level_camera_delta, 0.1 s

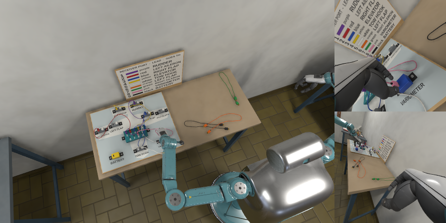R 785 1114 673, -28 95 -14, -85 -18 50, 14, tips 15 26 124, 16 67 125, 6 43 74. L -59 1287 426, -14 99 -3, 33 2 -94, 13, tips 16 -27 124, 16 -67 126, 6 -44 65. Base. Camera 1356, -2 90 43, 100 2 0

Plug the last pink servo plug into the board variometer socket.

R500500500500500500501t500500500i500500500m500500500 L497490500503501485499t500500500i499500500m500501506 B500500500
